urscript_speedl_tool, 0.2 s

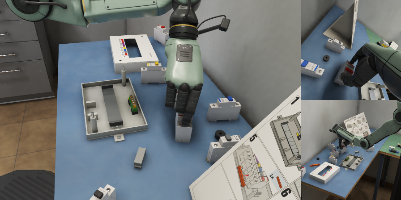R 96 378 458, 0 100 0, -8 0 -100, 33, tips 19 20 149, 20 92 150, 8 52 89, -13 48 79. Base. Camera 451, 2 61 79, 100 -3 0

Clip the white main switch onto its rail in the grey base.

speedl(in_tool([-0.001, 0.000, 0.013, 0.00, 0.00, 0.00]), a=5)
rq_move(195)
set_thumb([-0.001, 0.012, 0.000])
set_index([0.000, -0.017, 0.000])
set_middle([0.000, 0.000, 0.000])
set_ring([0.000, 0.000, 0.000])
set_base([0.000, 0.000, 0.00])
